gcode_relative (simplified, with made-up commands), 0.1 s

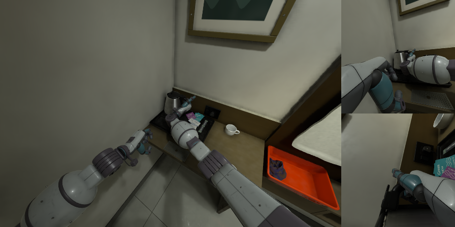R 998 -85 938, 95 8 30, 13 -98 -16, 0, tips 84 117 98, 32 47 74, 8 54 69. L 553 127 911, 33 -47 -82, -93 0 -37, 20, tips 24 -30 133, 25 -87 135, 9 -54 93. Base. Head 2 42. Camera 183 3 1473, 75 3 -67, 4 -100 0

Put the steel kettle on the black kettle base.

T1 G91 G1 X0.2 Y0.0 Z-2.6
T2 G91 G1 X-4.8 Y0.0 Z-1.9 A0.0 B0.0 C0.0 S19.6
